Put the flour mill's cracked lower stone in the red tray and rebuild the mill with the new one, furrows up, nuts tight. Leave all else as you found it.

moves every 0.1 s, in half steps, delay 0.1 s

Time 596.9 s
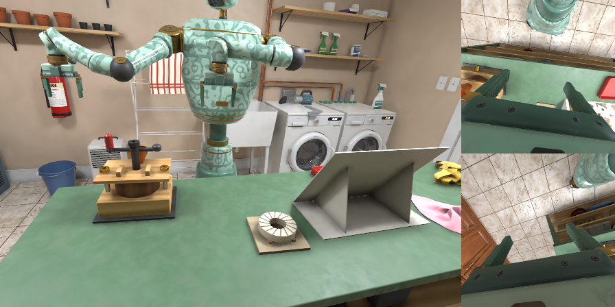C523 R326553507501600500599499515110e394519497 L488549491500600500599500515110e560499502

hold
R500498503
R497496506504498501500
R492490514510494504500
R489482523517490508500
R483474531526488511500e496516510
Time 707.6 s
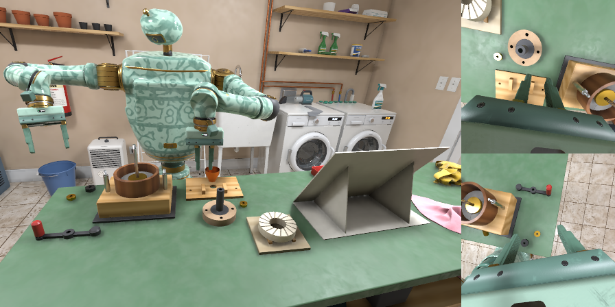C523 R365575420529587460419500442076e297529493 L478584424502599488401500489028e534543471

L398480535479512499500
L397482531477512500500e443498469
L394486528477514500500
L394488522477514500500
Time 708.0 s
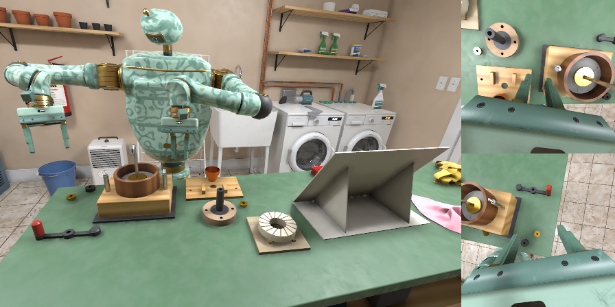C523 R365575420529587460419500442076e297529493 L456580431501596471400500498028e523541465

L394490517477512500500
L393492509479512502500
L391496505480512503500e408510480
L392502498484510502500e405520488
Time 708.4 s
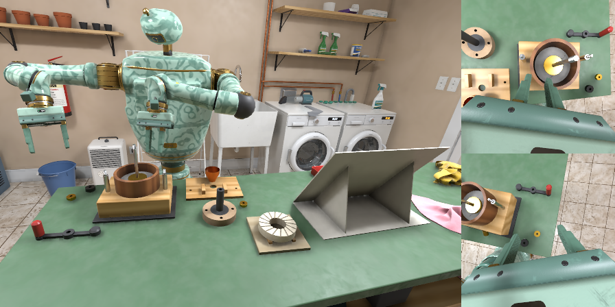C523 R365575420529587460419500442076e297529493 L437578434498591458400500506028e509540460

L398510490487506502500
L423520484
L453526482
L479518485
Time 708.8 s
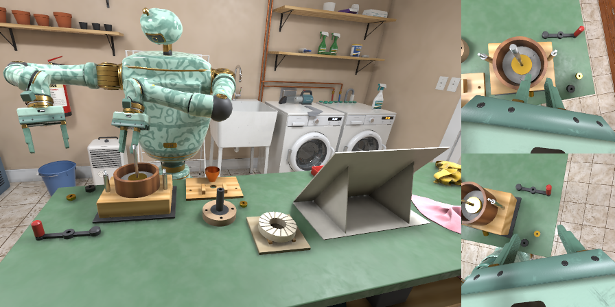C523 R364575420529587459419500442076e297528493 L415581432496587451401501510028e489545459

L494508492
hold
hold
L500500500
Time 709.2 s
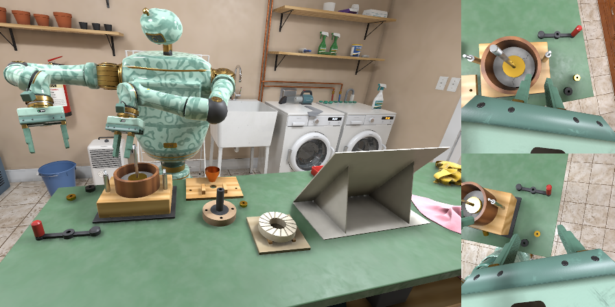C523 R365575420529587459419500442076e297528493 L413583430495587451401500510028e488546459

hold
L500502500
L500508497
L498518490500502500500
L498532482
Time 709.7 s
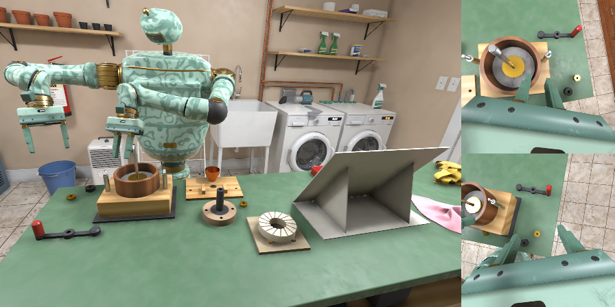C523 R365575420529587459419500442076e297528493 L413584429495587451401500511028e488547460

L497542475
L498546473
L498542476
L498528484
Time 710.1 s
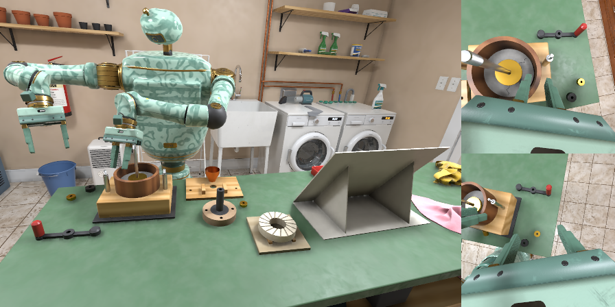C523 R365575420529587459419500442076e297528493 L412593424495587451401500511028e487553461

L499512493
hold
hold
L501500501500500500472
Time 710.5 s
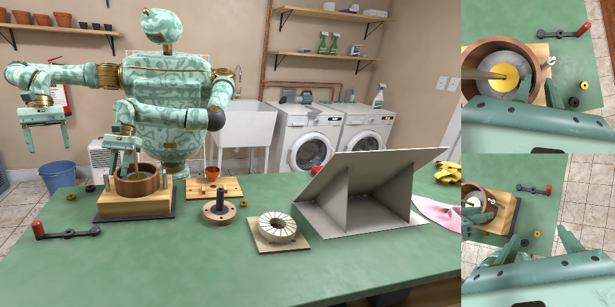C523 R365575420529587459419500442076e297528493 L412596423494587451401500511028e486554462

hold
hold
hold
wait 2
L500486500
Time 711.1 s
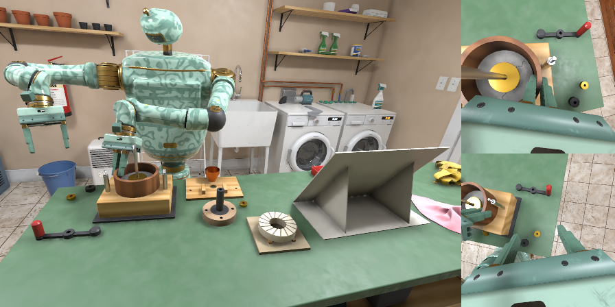C523 R365575420529587459419500442076e297528493 L412596423494587451401500511010e487554462

L501470501
L500442503
L500422503
L499408501e493452487
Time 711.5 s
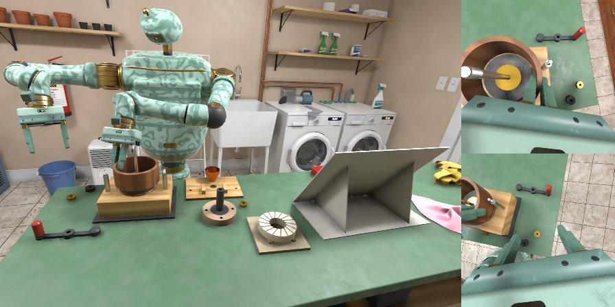C523 R365575420529587459419500442076e297528493 L412588423494587451401500511010e487551461

L500406500
L500404500
L499404501
L500408503
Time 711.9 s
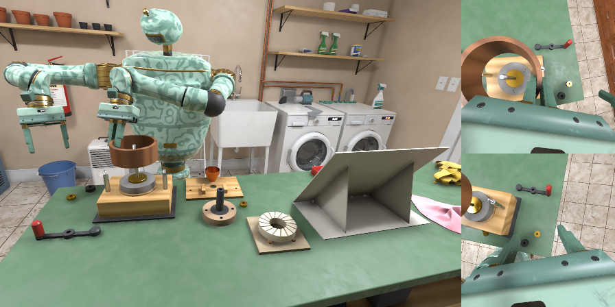C523 R365575420529587459419500442076e297529493 L412566423494587451401500511010e485535458

L504416501
L524436507
L550460512499498501500
L578484520499492501500
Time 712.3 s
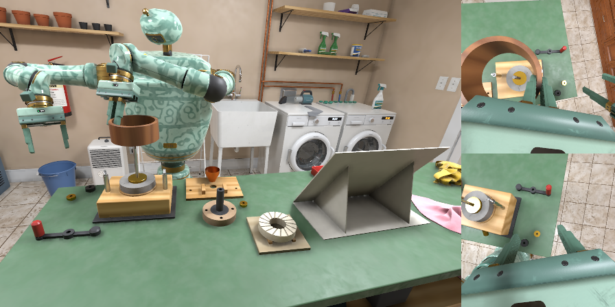C523 R364575420529587459419500442076e297529493 L417552424494587450401499511010e490525457

L599502525501486499500e592490506
L606516526501480499500e588494511
L603524526501476499500
L601530526501474499500
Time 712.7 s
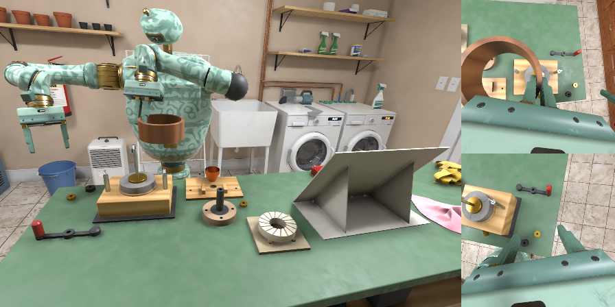C523 R365575420529587460419500442076e297529493 L438555429500586450400499498010e509524459

L598530526503472497500
L596534525503470497500
L596536525501470499500e567502529
L596538525501472499500
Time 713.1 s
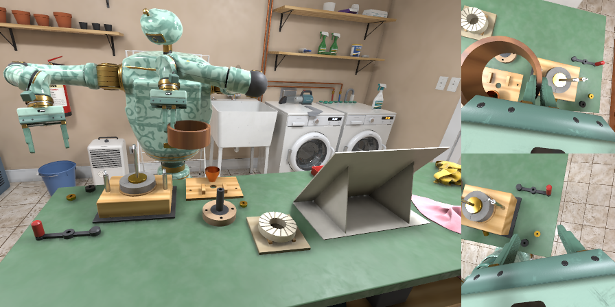C523 R365575420529587459419500442076e297529493 L456561433509587451402499480010e521522463

L595540526501472499500
L594542525500472497500
L592542526500470497500
L592544526501470499500e560524545
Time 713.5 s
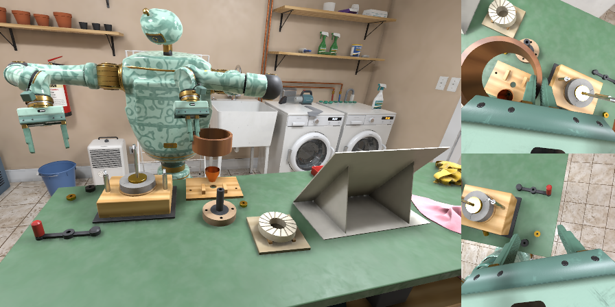C523 R365575420529587459419500442076e297529493 L475569438519587454408499461010e535524471

L592548526501472499500
L592550526501472499500
L589550526501470499500
L587550526501472499500
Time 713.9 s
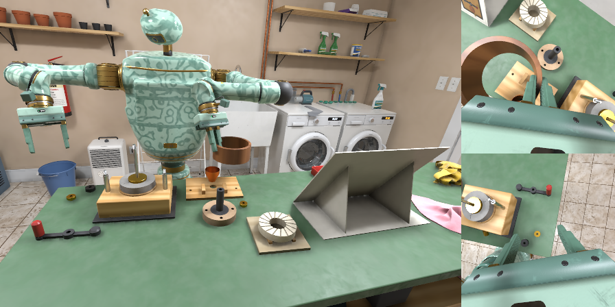C523 R365575420529587459419500442076e297529493 L497580443529587460420499440010e551531484

L585550525500472500500
L586554523500474500500
L586558523500478497500
L585566525501482499500
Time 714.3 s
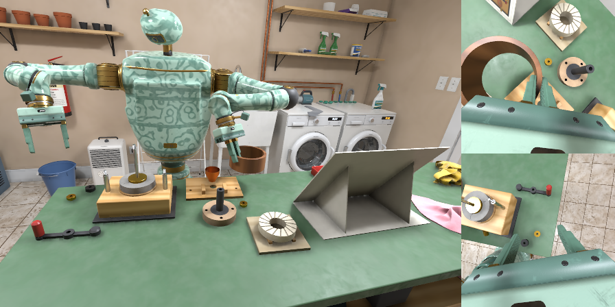C523 R365575420529587459419500442076e297529493 L515592448536587466432499427010e560538499

L582570525500486500500
L568568519
L550566515
L526556508501500499500
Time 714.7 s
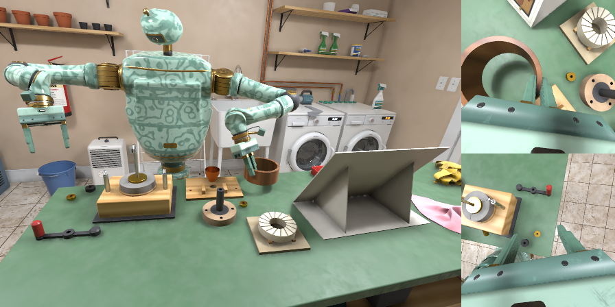C523 R365575420529587459419500442076e297529493 L528605451538587468437499423010e564542510

L509542503
L500526500
L497514500
L499506501
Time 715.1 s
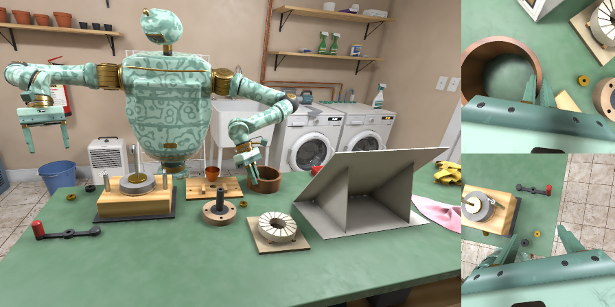C523 R365575420529587459419500442076e297529493 L531613452538587469437500423010e565546512

hold
hold
R513500501 L499506501500500500518
R528498505 L497504503
R555498512 L494492503
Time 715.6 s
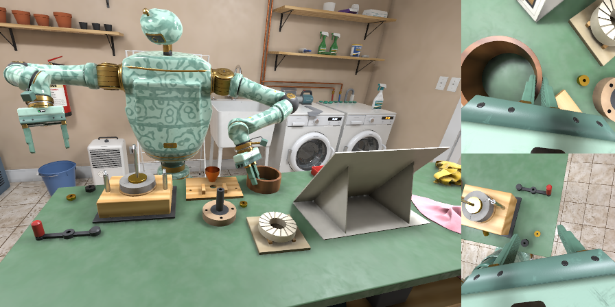C523 R365575420529587459419500442076e297529493 L530614452538587469437500423027e564546512

R577500519e522480440 L490474507
R592502520 L485456513
R601500520 L478442514500500500512
R605504522 L473438499500506500500
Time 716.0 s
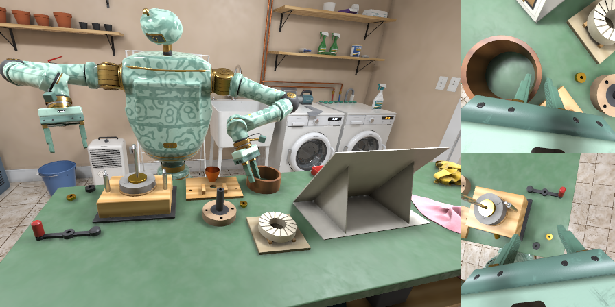C523 R380575423529587459419500442076e302525481 L528609453538587468437500423028e565544512

R603504520500500500500 L470440476501514501500
R605508519e581480406 L461444454504532501500
R605512516e594482410 L451444441504550501500
R601518512 L444444440503558503500
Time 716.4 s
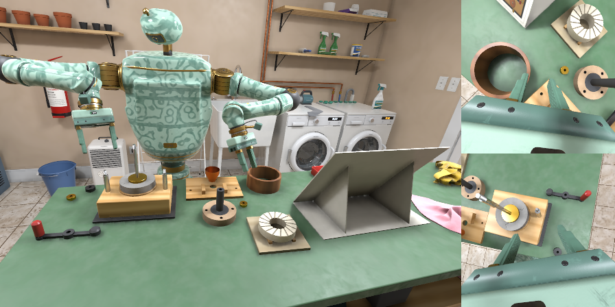C523 R403577427529587459418500442076e316521461 L522596449534587465428500431040e564540508

R593526508 L437444444504560504500
R574530499 L427446451504562504500
R548532494 L422448460503558503500
R523522494 L422452474501546501500
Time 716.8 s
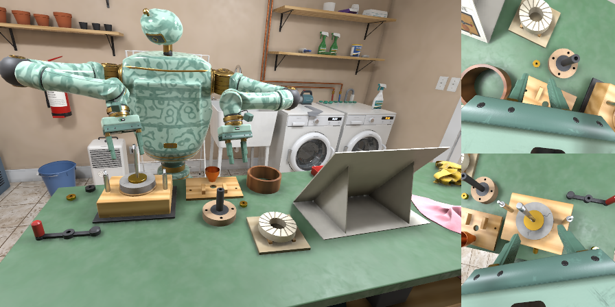C523 R422582428529587460418500442076e335522446 L509585438515589458405500468040e561538501

R507508496 L426458487501534501500
R499502499 L446470495501518501500
L467482499500506500500
L484492502
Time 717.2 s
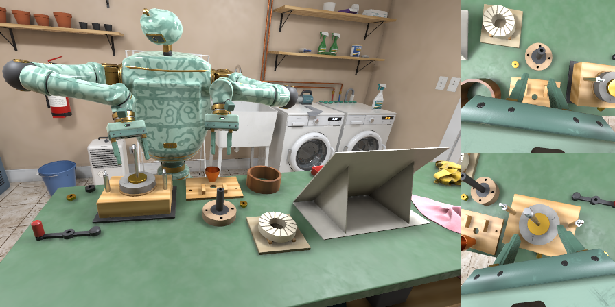C523 R426585427529587460418500442076e338524445 L494577434503590457400500493040e556535492

hold
hold
hold
R504506496
R507514490
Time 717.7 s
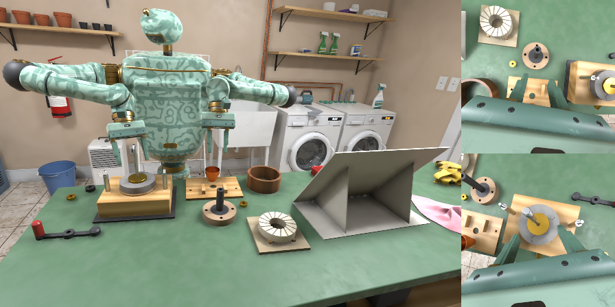C523 R425585427529587460419500442076e338524445 L492576434503590456400500493040e555534490

R513526481
R518534476
R518538476
R514536480
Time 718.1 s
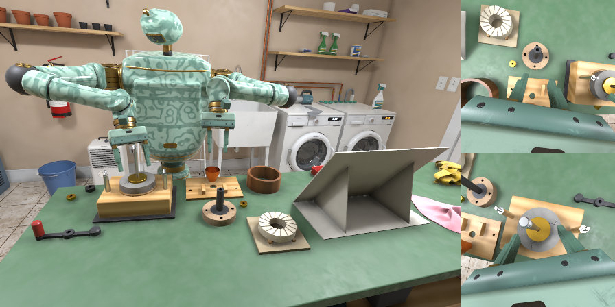C523 R429591422529587460418500442076e342529443 L492576434503590456400500493040e555534490

R508524489
R504512496
hold
hold
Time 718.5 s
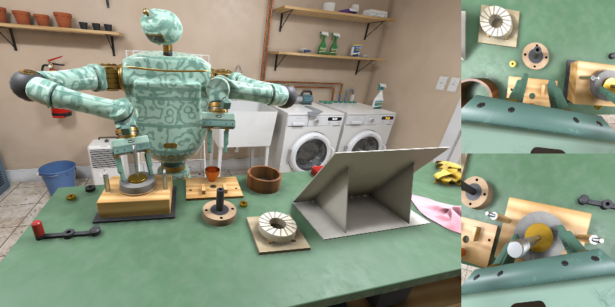C523 R430596420529587460418500442076e344531442 L492576434503590456400500493040e555534490

R500500500499500501460
R500500500499500501460
R500498500500500500460
R500498500500500500490
